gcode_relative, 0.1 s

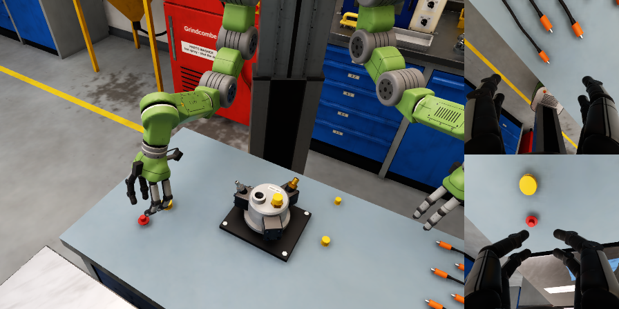R 551 -428 997, 26 -22 -94, 65 76 0, 38, tips 18 -27 147, 18 27 146, -18 27 146, -18 -27 146. L 561 333 988, 0 0 -100, 34 -94 0, 126, tips 18 74 147, 18 -74 147, -18 -74 147, -18 74 147. Base. Camera 1096 -208 1684, -73 0 -69, -1 100 1

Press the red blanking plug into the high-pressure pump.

T1 G91 G1 X-0.8 Y-9.2 Z-5.4 A0.2 B0.2 C0.2 S38.5
